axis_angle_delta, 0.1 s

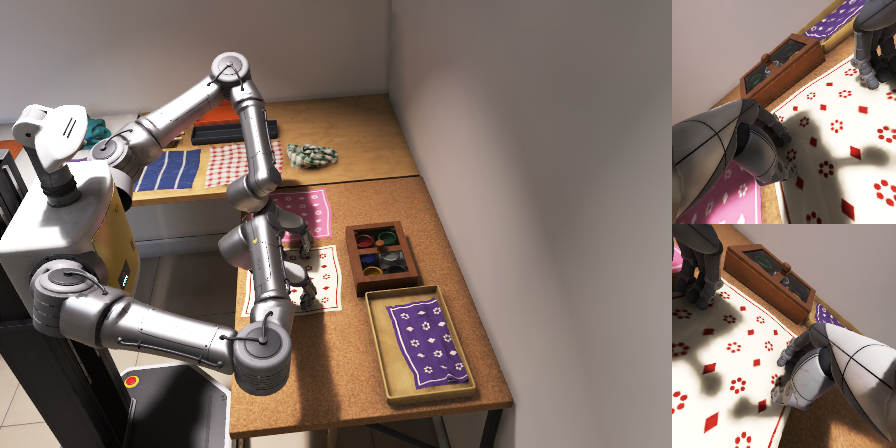R 504 -21 798, -2 0 -100, 100 -1 -2, 33, tips 15 26 134, 25 75 135, 7 75 135, -11 76 131. L 512 154 798, -2 0 -100, -100 2 2, 33, tips 15 -26 134, 25 -75 135, 7 -76 135, -12 -76 131. Base. Camera 543 -986 1805, 6 78 -63, 99 -11 -4

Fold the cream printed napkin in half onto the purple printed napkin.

right position: 0.0 -0.1 -0.1; gripper: 3.3; thumb: 0.0 0.0 0.0; index: 0.0 0.0 0.0; middle: 0.0 0.0 0.0; ring: 0.0 0.0 0.0
left position: 0.0 0.0 -0.1; rotation: -0.03 -0.92 0.40 0.1; gripper: 3.3; thumb: 0.0 0.0 0.0; middle: 0.0 0.0 0.0
base: 0.0 0.0 0.0
